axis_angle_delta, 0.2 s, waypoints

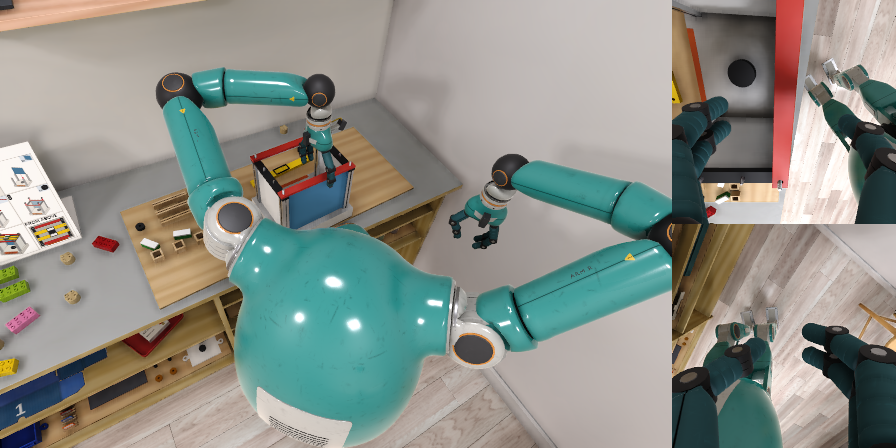R 298 -242 264, 3 1 -100, -6 -100 -1, 31, tips 0 -25 145, 12 23 147, -12 23 147. L 364 179 277, -2 -4 -100, -61 -79 4, 96, tips 0 57 147, 12 -56 148, -12 -56 148. Base. Camera -338 -46 1001, 59 13 -79, 32 -95 8

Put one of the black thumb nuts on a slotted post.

right rotation: -0.21 0.97 0.13 0.8; gripper: 3.0; thumb: 0.0 0.1 0.0; index: 0.0 -0.1 0.0; middle: 0.0 -0.1 -0.1
left position: 0.0 0.0 -0.1; gripper: 12.6; thumb: 0.0 1.8 -0.1; index: 0.0 -1.6 -0.1; middle: 0.0 -1.6 -0.1
base: 0.1 0.0 0.0
